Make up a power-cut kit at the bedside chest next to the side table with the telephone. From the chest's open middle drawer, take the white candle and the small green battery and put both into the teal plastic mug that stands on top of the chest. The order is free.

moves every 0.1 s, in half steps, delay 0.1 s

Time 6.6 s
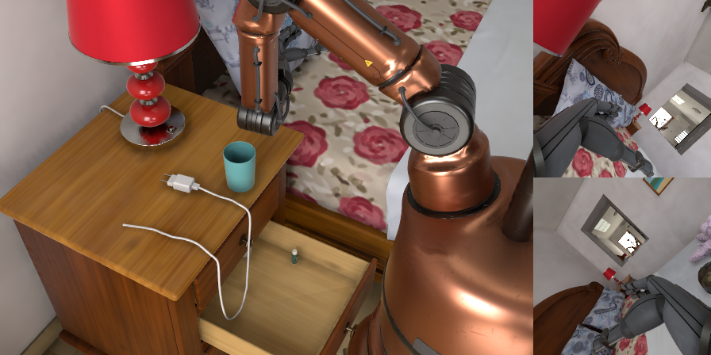C546 R682656527433484573573503568081t513490603i518589604m503590605r489590602e694603433 L521672519584483552553503415080t513510603i518411604m503411605r489410602e504610465

hold
R500504500 L500504500
R500514500e500514500 L500514500e500514500
R500520500e498522498 L500520500e502520500
R500516500e498518498 L500516500e502516498
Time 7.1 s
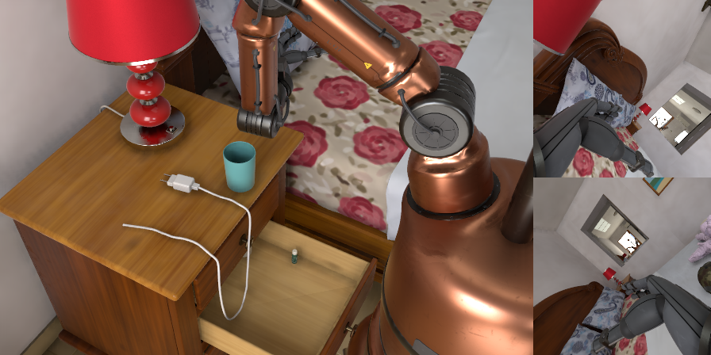C546 R682658527433484573573503568081t513490603i518589604m503590605r489590602e694605433 L521674519584483552553503415080t513510603i518411604m503411605r489410602e503611465

hold
hold
hold
hold
hold
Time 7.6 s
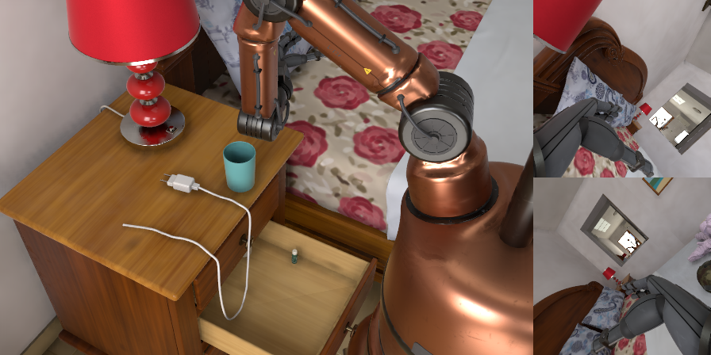C546 R682659527433484573573503568081t513490603i518589604m503590605r489590602e694607433 L521675519584483552553503415080t513510603i518411604m503411605r489410602e504613465

hold
Li499500500m500510501r500506501
Li497500500m500536490r500528499
Li496500500m501550470r501552479
Li496500500m502540461r502549457
Lm502520469r501530458
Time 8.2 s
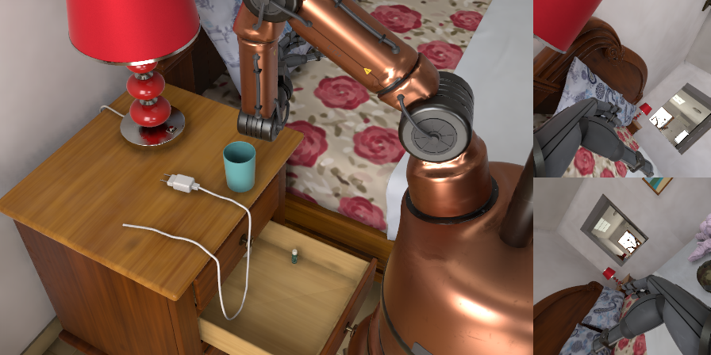C546 R682659527433484573573503568081t513490603i518589604m503590605r489590602e694607433 L521675519584483552553503415070t513510603i515411604m503444597r491438600e504613465

Lm501505485r500508475
Lm500502494r501501492
Lm500500496r500500496
L500500498498500500500t500490501i500510501r500499496
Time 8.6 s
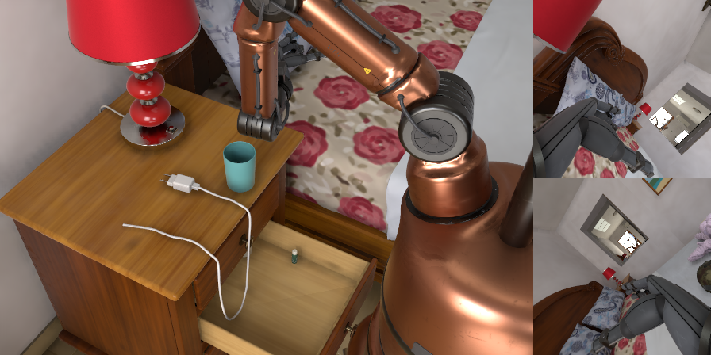C546 R682659527433484573573503568081t513490603i518589604m503590605r489590602e694607433 L521675519584483552553503415060t513511603i513412604m505464566r491467560e504613465

L498500498494500501500t500494502i500506502m500500498
L497500497487502501500t500496501i500502501
L497502495482504500500t500495500i500503500
L495504495473506500500t500496500i500502500
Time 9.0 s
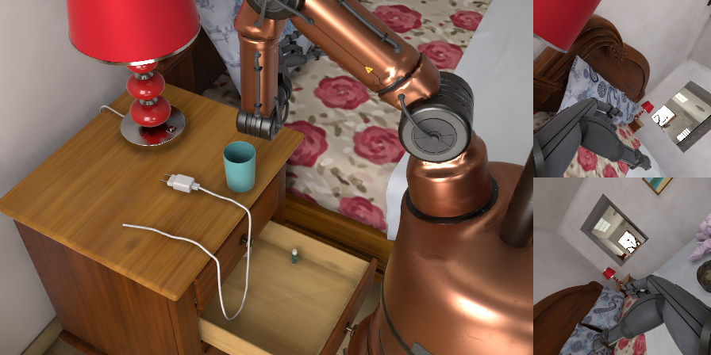C546 R682659527433484573573503568081t513490603i518589604m503590605r489590602e694607433 L520676518584485552552499415051t513505605i513418606m505464563r491466556e505611464

L493504492467506501500i500502499
L493506492463506502500t500498499i500497498
L494508490461504502500i500496498
L496510491461504502500t500499500i500496498
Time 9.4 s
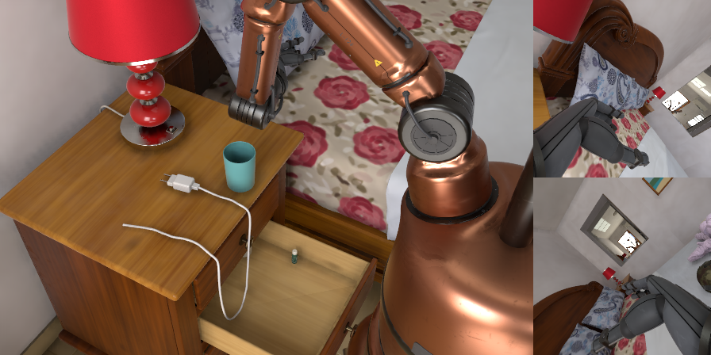C546 R682659527433484573573503568081t513490603i518589604m503590605r489590602e694607433 L519677517586498550549479415044t513500605i513423607m505464562r491466556e511604464

L498514489463502502500t500493501i500499500
L499518487462502504500t500481500i500512501m500500498r500500498
L501522486460500504500t500501500i500497498m500499500r501500500
L501526488462500504500
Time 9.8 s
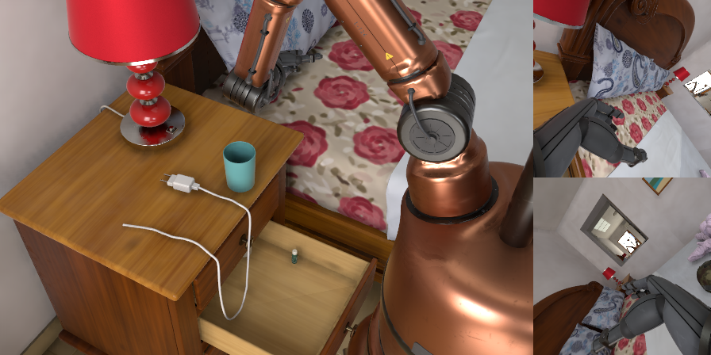C546 R682659527433484573573503568081t513490603i518589604m503590605r489590602e694607433 L519681514587513547548457424037t513493605i513424607m505464562r491466555e519597463

L501530486462498506500i500492497m500500501r500500501
L503536486462496506500t500499500i500499500
L505540485462496506500t500486500i500512502m500500498r500500498
L505546485464496506500t500501500i500501500m500501500r500500499
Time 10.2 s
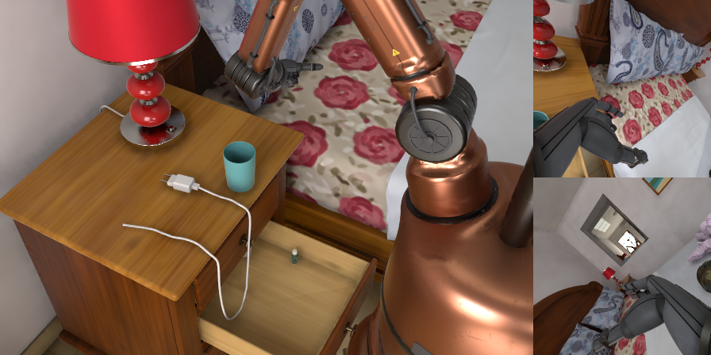C546 R682659527433484573573503568081t513490603i518589604m503590605r489590602e694607433 L519688511586529542551438440043t513498605i513422605m505463562r492466556e524594462

L507552485463494508500m500500501r500500501
L512560484461494508500m500500501r500500501
L516570485463494508500
L520578484463494508500
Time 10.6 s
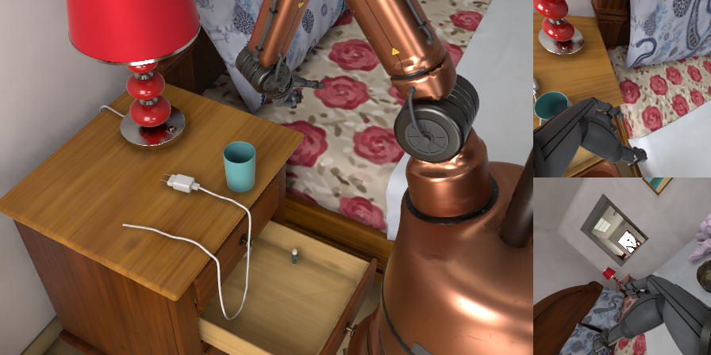C546 R682659527433484573573503568081t513490603i518589604m503590605r489590602e694607433 L521700508582544535556427461041t513497605i513423605m505464562r492466556e525594464

L524586483463492508500
L529592480461492508500
L534598477462492506500e462554545
L536600475464492506500
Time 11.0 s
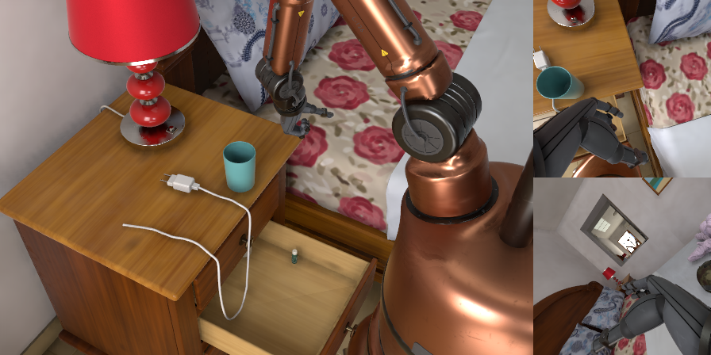C546 R682659527433484573573503568081t513490603i518589604m503590605r489590602e694607433 L526719504578557526562423485043t513499605i513423605m505463562r492466555e519600471

L535598471464492506500
L535598469463492508500
L532598468465490511500
L528600465467488511500
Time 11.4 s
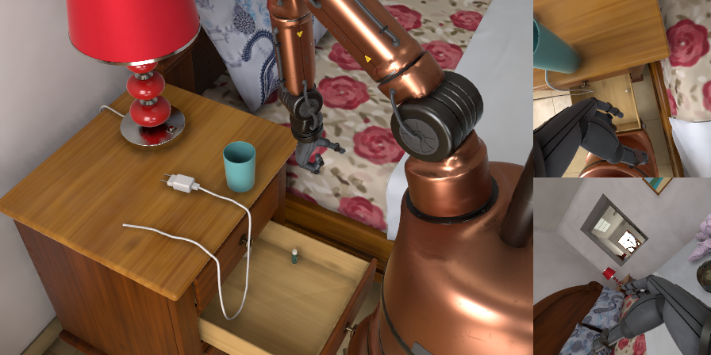C546 R682659527433484573573503568081t513490603i518589604m503590605r489590602e694607433 L533741497574566513565425510043t513499605i513423605m505463562r492466555e512616483

L522600464468488514500
L515600467470488516500
L509602469473486521500
L500604471478484524500e498618526
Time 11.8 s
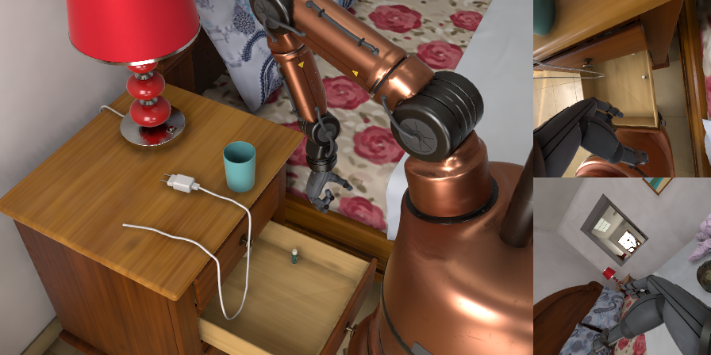C546 R682659527433484573573503568081t513490603i518589604m503590605r489590602e694607433 L538764489566575502570437533043t513499605i513423605m505463562r492466555e507639493

L489604475484482527500e499614516
L478600479489480530500e505608507
L468590485497480532500e505598497
L461582490505482534500e501588486
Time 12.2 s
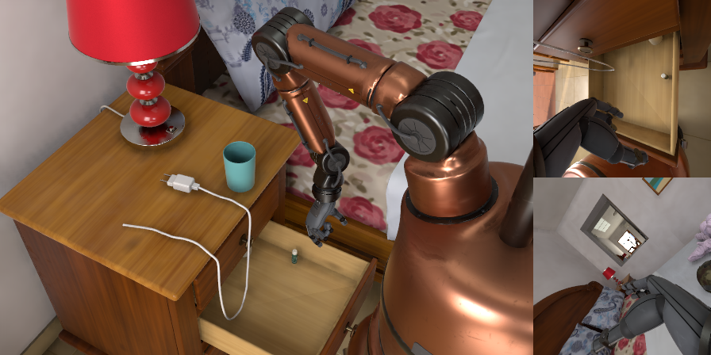C546 R682659527433484573573503568081t513490603i518589604m503590605r489590602e694607433 L535786484550586499575457550043t513499605i513423605m505463562r492466555e507663497

R500500498 L457570493509482533500e498576479
L456558496514482532500e497564475
L455550498518484531500
L457542501523484527500
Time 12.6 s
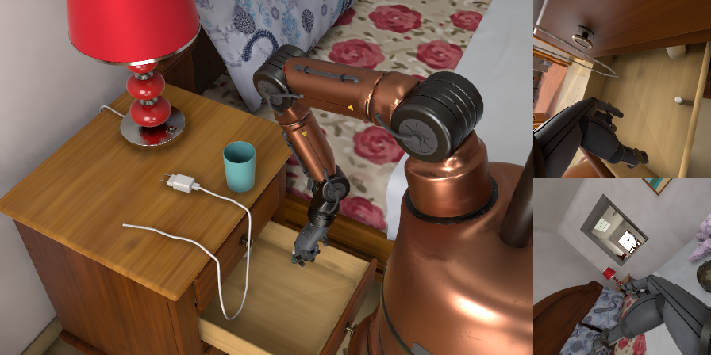C546 R682659527433484573573503568081t513490603i518589604m503590605r489590602e694607433 L525803482528595510576472559043t513499605i513423605m505463562r492466555e507680493

L459536501525484526500
L463528502527486526500
L467522503529488525500
L471520504528488521500
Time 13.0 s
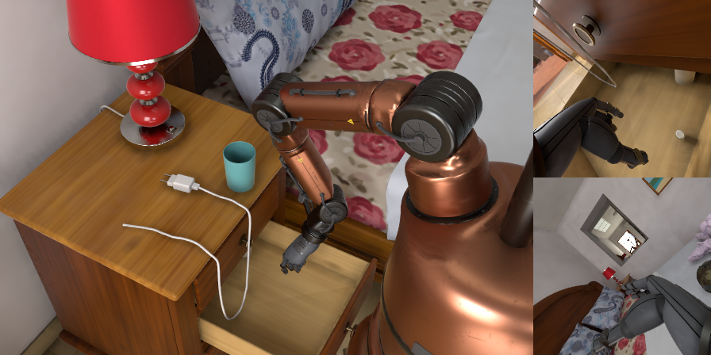C546 R682659527433484573573503568081t513490603i518589604m503590605r489590602e694607433 L517810483509596527574476562043t513499605i513423605m505463562r492466555e506691486

L474516505525490518500
L481510504521492515500
L487506501514494509500
L494504501509496504500
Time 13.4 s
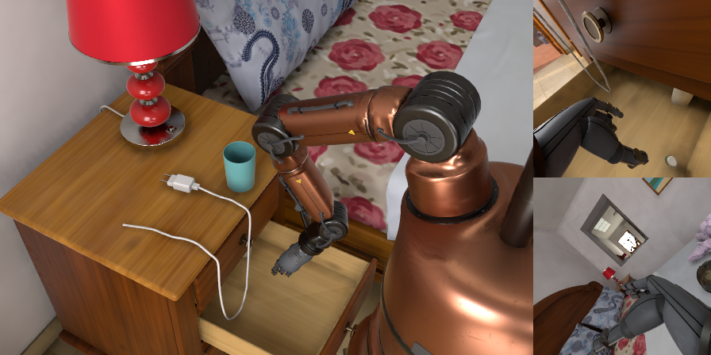C546 R682659527433484573573503568081t513490603i518589604m503590605r489590602e694607433 L510814485491588546573474563043t513499605i513423605m505463562r492466555e506698479

hold
L500500500
hold
hold
L496500501502500502500t500499500i500503500
